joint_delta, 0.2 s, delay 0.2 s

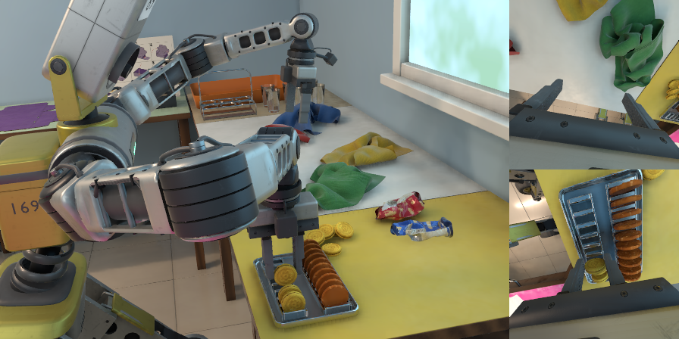R joints 119 55 -115 128 -78 80 -22, 337 -197 57, 0 0 -100, 100 1 0, 36. L joints 115 44 -102 70 109 -109 29, 490 309 181, -14 0 -99, 4 -100 0, 110. Torso joints 238. Base. Camera 194 -941 514, 13 93 -35, 98 -17 -7

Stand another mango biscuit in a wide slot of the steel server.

R486503491504476491499497 B500500500
